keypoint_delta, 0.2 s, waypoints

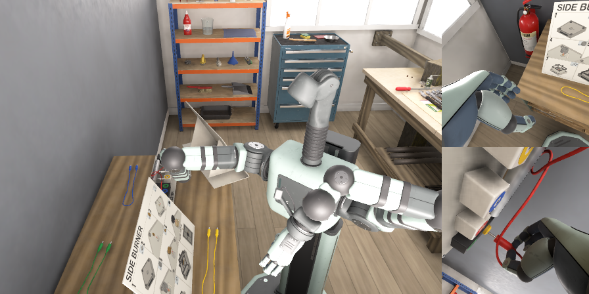R -265 881 1289, -3 23 97, -100 -6 -2, 0, tips 14 30 91, 16 44 92, 6 38 52, -9 36 47. L 118 670 523, -18 87 46, 53 -31 79, 44, tips 12 -11 104, 17 -67 105, 3 -68 105, -11 -68 102. Base. Camera 1839, 0 55 84, 100 1 0

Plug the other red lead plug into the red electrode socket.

R499509502500500500500500500t501507497i501494497m500500500r500500501 L500500500503499503498502496t500500500i500500500m500500500r500500500 B500500500
